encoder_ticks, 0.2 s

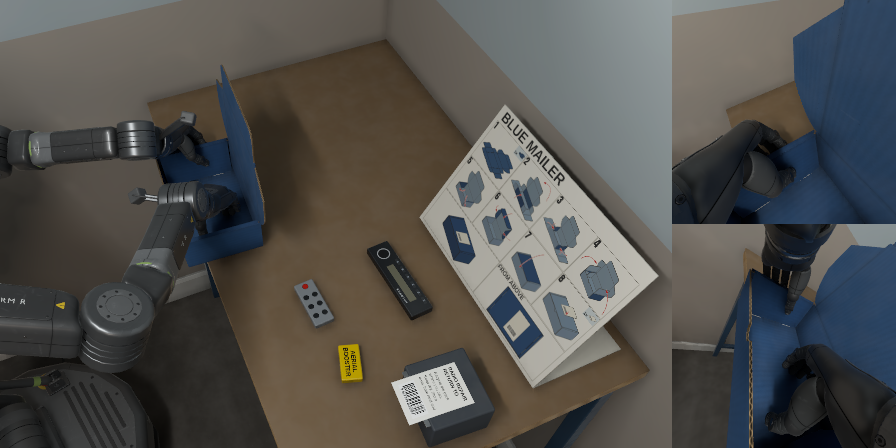R joints 65 32 -87 80 61 -40 13, 549 -94 877, 2 -2 -100, 75 66 0, 68, tips 15 6 124, 20 91 125, 4 88 125, -13 88 122, -27 89 109. L joints 43 -1 -43 67 -14 -84 111, 618 59 906, 41 -22 -88, -45 -89 1, 14, tips 17 -34 123, 22 -64 125, 5 -62 124, -13 -60 122, -27 -62 109. Torso joints 385. Base. Camera 243 -923 1941, 38 50 -78, 80 -60 0
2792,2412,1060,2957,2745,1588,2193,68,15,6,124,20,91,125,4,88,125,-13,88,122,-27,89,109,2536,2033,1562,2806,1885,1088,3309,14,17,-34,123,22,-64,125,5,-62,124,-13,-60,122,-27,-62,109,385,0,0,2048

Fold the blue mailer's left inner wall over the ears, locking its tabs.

2775,2414,1055,2950,2733,1607,2192,67,15,7,125,21,90,125,4,88,125,-12,89,122,-28,90,109,2546,2040,1553,2817,1896,1078,3307,0,18,-67,108,21,-44,117,5,-53,120,-13,-58,121,-27,-62,109,385,0,0,2048
